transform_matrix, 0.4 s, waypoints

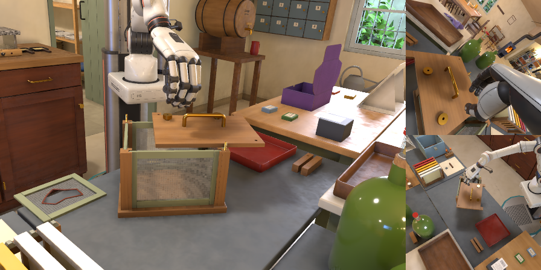R 713 -129 1010, 8 -12 -99, 94 34 4, 34, tips 21 39 177, 30 95 178, 6 94 178, -18 95 173, -39 98 155. Base. Camera 1535 -537 1282, -79 48 -38, 49 87 8
matrix: -0.328 0.941 0.081 0.713 0.935 0.335 -0.118 -0.129 -0.138 0.037 -0.990 1.010; gripper: 0.034; thumb: 0.021 0.039 0.177; index: 0.030 0.095 0.178; middle: 0.006 0.094 0.178; ring: -0.018 0.095 0.173; little: -0.039 0.098 0.155
base: 0.000 0.000 0.000

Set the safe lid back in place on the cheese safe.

matrix: 0.109 0.994 0.003 0.726 0.994 -0.109 -0.024 -0.063 -0.024 0.005 -1.000 1.014; little: -0.039 0.099 0.155
